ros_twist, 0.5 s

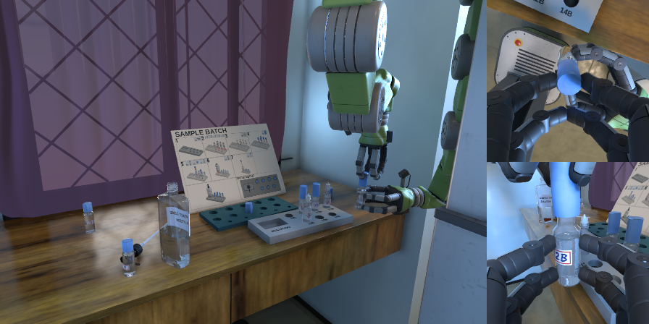R 296 -125 851, 34 94 0, 94 -34 0, 19, tips 19 -17 146, 18 18 146, -18 17 147, -18 -17 146. L 280 -124 933, 0 -1 -100, 35 -94 1, 17, tips 19 17 147, 18 -16 146, -18 -6 143, -18 5 143. Base. Camera -347 646 1206, 85 -47 -25, -48 -88 1

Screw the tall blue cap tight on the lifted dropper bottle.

right_twist: {linear: {x: 0.000, y: 0.001, z: 0.000}, angular: {x: 0.00, y: 0.00, z: 0.00}}
right_gripper: {position: 0.004}
right_thumb: {thumb_x: 0.000, thumb_y: 0.000, thumb_z: 0.000}
right_index: {index_x: 0.000, index_y: 0.000, index_z: 0.000}
right_middle: {middle_x: 0.000, middle_y: 0.000, middle_z: 0.000}
right_ring: {ring_x: 0.000, ring_y: 0.000, ring_z: 0.000}
left_twist: {linear: {x: 0.008, y: 0.035, z: -0.001}, angular: {x: 0.00, y: -0.01, z: -1.98}}
left_gripper: {position: 0.003}
left_thumb: {thumb_x: 0.000, thumb_y: 0.000, thumb_z: 0.000}
left_index: {index_x: 0.000, index_y: 0.000, index_z: 0.000}
left_middle: {middle_x: 0.000, middle_y: 0.000, middle_z: 0.000}
left_ring: {ring_x: 0.000, ring_y: 0.000, ring_z: 0.000}
cmd_vel: {linear: {x: 0.000, y: 0.000}, angular: {z: 0.000}}
